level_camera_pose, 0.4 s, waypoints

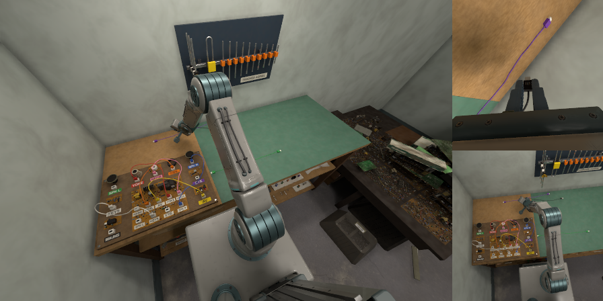R -301 644 678, -56 65 51, -75 -66 1, 13. Base. Camera 746, 0 78 62, 100 0 0
R425661419444565551425434501013 B500500500

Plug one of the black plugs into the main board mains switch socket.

R412659414460571558408469476000
